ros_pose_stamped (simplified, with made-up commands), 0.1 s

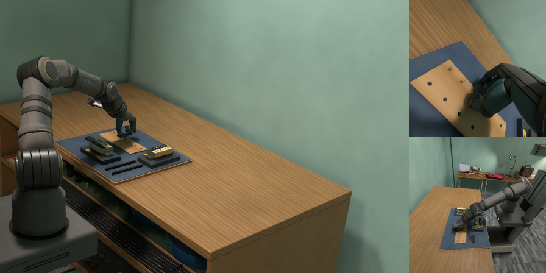R 535 290 20, 0 0 -100, 100 8 0, 0, tips 15 32 90, 16 45 92, 6 37 58. Base. Camera -618 -1243 843, 65 66 -38, 73 -67 10
pose: {position: {x: 0.5351, y: 0.2897, z: 0.0196}, orientation: {x: 0.677, y: 0.736, z: 0.000, w: 0.001}}
gripper: {position: 0.0000}
thumb: {thumb_x: 0.0148, thumb_y: 0.0322, thumb_z: 0.0903}
index: {index_x: 0.0162, index_y: 0.0449, index_z: 0.0917}
middle: {middle_x: 0.0057, middle_y: 0.0368, middle_z: 0.0582}
base: {forward: 0.0000, left: 0.0000, turn_left: 0.000}

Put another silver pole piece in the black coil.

pose: {position: {x: 0.5353, y: 0.2898, z: 0.0208}, orientation: {x: 0.677, y: 0.736, z: 0.000, w: 0.001}}
thumb: {thumb_x: 0.0152, thumb_y: 0.0339, thumb_z: 0.0897}
index: {index_x: 0.0166, index_y: 0.0423, index_z: 0.0902}
middle: {middle_x: 0.0057, middle_y: 0.0368, middle_z: 0.0575}
base: {forward: 0.0000, left: -0.0001, turn_left: 0.000}
